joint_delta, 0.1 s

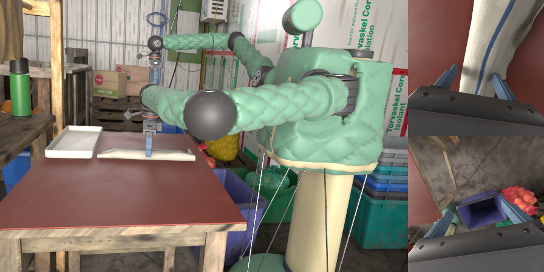R joints 12 112 -14 108 110 -82 12, 567 -684 236, 0 0 -100, 0 -100 0, 110. L joints 85 29 -92 114 -96 88 -102, 645 -28 32, 0 0 -100, -13 -99 0, 78. Torso joints 580. Base. Camera 771 1136 386, -27 -93 -24, -96 26 9

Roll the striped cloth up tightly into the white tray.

L491499494498488493499500 B500500500
